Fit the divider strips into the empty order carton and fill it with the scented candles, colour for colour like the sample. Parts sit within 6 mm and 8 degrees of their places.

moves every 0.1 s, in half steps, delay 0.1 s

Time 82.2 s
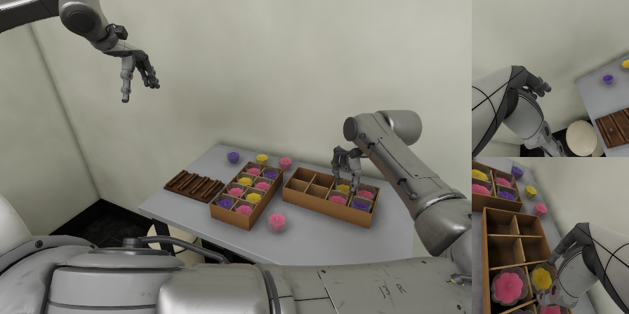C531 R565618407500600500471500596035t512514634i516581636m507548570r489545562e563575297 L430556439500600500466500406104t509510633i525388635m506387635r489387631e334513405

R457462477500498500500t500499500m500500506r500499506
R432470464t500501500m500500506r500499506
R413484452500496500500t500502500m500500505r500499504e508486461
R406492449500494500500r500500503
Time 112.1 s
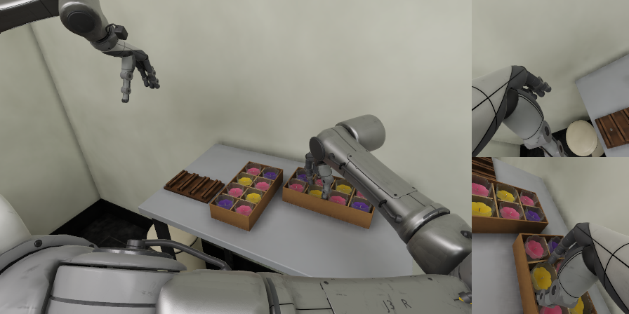C531 R545619403500600500471500596034t513514634i516580636m507548571r489545563e563578292 L430556439500600500466500406104t509510633i525388635m506387635r489387631e334513405

R497470498t499493500i500508500m500500503r500499502
R499450494t499495500i500509500m500499506r500499505
R502430478t500499500m500500506r500499506
R505418461t500502500m500500505r500499505
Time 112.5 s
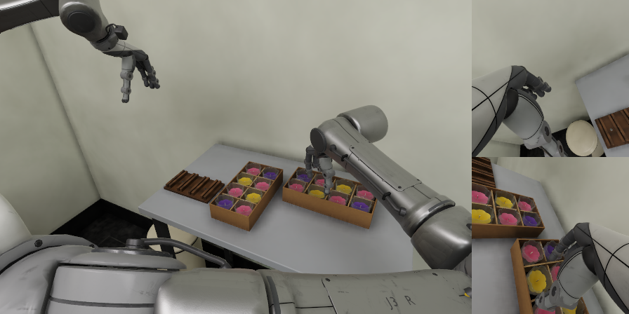C531 R546611401500600500471500596043t512509634i516588636m507547576r489544568e564573291 L430556439500600500466500406104t509510633i525388635m506387635r489387631e334513405

R507416442t500503500m500500503
R510424429t500503500m500500502r500500502
R511436425
R510446429
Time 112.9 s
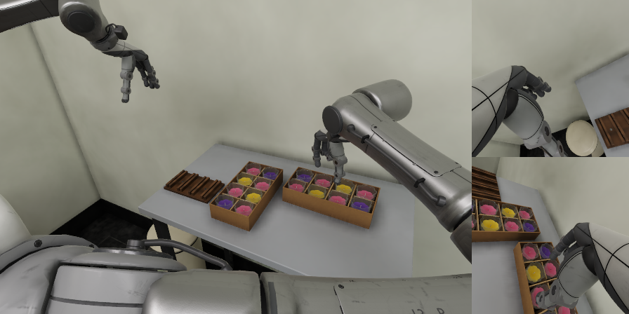C531 R548595389501600501471500596040t512512634i516589636m507547579r489544571e567561279 L430556439500600500466500406104t509510633i525388635m506387635r489387631e334513405

R507458442t500501500m500500501
R505468455
R501482476
R500492490
